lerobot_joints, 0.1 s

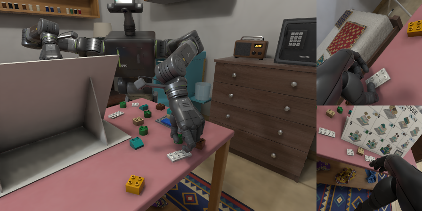R joints 146 76 -110 128 91 -65 28, 464 -255 149, 0 0 -100, 90 44 0, 96, tips 15 -12 123, 21 106 124, 4 106 125, -13 107 122, -28 104 102. L joints 117 18 -121 44 84 -55 61, 798 249 29, 0 0 -100, -90 -44 0, 14, tips 17 -26 106, 17 -66 107, 6 -44 74, -10 -40 66, -22 -39 59. Torso joints 102. Base. Camera 1223 198 317, -93 -3 -36, -3 100 0
{"right_j1.pos": 146.0, "right_j2.pos": 76.2, "right_j3.pos": -110.1, "right_j4.pos": 128.5, "right_j5.pos": 90.9, "right_j6.pos": -64.9, "right_j7.pos": 28.1, "right_grip.pos": 100, "right_thumb_x.pos": 15.0, "right_thumb_y.pos": -12.1, "right_thumb_z.pos": 123.1, "right_index_x.pos": 21.1, "right_index_y.pos": 105.7, "right_index_z.pos": 124.2, "right_middle_x.pos": 4.0, "right_middle_y.pos": 106.4, "right_middle_z.pos": 125.3, "right_ring_x.pos": -12.5, "right_ring_y.pos": 106.8, "right_ring_z.pos": 121.6, "right_little_x.pos": -28.2, "right_little_y.pos": 104.4, "right_little_z.pos": 102.2, "left_j1.pos": 116.7, "left_j2.pos": 17.8, "left_j3.pos": -121.1, "left_j4.pos": 44.3, "left_j5.pos": 84.2, "left_j6.pos": -54.8, "left_j7.pos": 61.3, "left_grip.pos": 14, "left_thumb_x.pos": 17.1, "left_thumb_y.pos": -26.1, "left_thumb_z.pos": 106.0, "left_index_x.pos": 17.4, "left_index_y.pos": -66.0, "left_index_z.pos": 107.4, "left_middle_x.pos": 6.0, "left_middle_y.pos": -43.8, "left_middle_z.pos": 73.8, "left_ring_x.pos": -10.0, "left_ring_y.pos": -40.2, "left_ring_z.pos": 66.1, "left_little_x.pos": -21.5, "left_little_y.pos": -38.7, "left_little_z.pos": 59.1, "t1.pos": 101.9, "forward.pos": 0.0, "left.pos": 0.0, "turn_left.pos": 0.0}

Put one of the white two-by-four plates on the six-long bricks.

{"right_j1.pos": 146.0, "right_j2.pos": 76.2, "right_j3.pos": -110.1, "right_j4.pos": 128.4, "right_j5.pos": 90.9, "right_j6.pos": -64.9, "right_j7.pos": 28.1, "right_grip.pos": 100, "right_thumb_x.pos": 14.9, "right_thumb_y.pos": -12.0, "right_thumb_z.pos": 123.1, "right_index_x.pos": 21.1, "right_index_y.pos": 105.6, "right_index_z.pos": 124.3, "right_middle_x.pos": 3.9, "right_middle_y.pos": 106.3, "right_middle_z.pos": 125.3, "right_ring_x.pos": -12.6, "right_ring_y.pos": 106.7, "right_ring_z.pos": 121.6, "right_little_x.pos": -28.2, "right_little_y.pos": 104.3, "right_little_z.pos": 102.2, "left_j1.pos": 115.9, "left_j2.pos": 17.0, "left_j3.pos": -121.4, "left_j4.pos": 43.3, "left_j5.pos": 83.7, "left_j6.pos": -55.1, "left_j7.pos": 63.0, "left_grip.pos": 14, "left_thumb_x.pos": 16.5, "left_thumb_y.pos": -26.9, "left_thumb_z.pos": 105.3, "left_index_x.pos": 16.6, "left_index_y.pos": -67.5, "left_index_z.pos": 107.3, "left_middle_x.pos": 6.0, "left_middle_y.pos": -44.3, "left_middle_z.pos": 74.2, "left_ring_x.pos": -9.8, "left_ring_y.pos": -40.3, "left_ring_z.pos": 66.6, "left_little_x.pos": -21.3, "left_little_y.pos": -39.2, "left_little_z.pos": 59.8, "t1.pos": 101.9, "forward.pos": 0.0, "left.pos": 0.0, "turn_left.pos": 0.0}
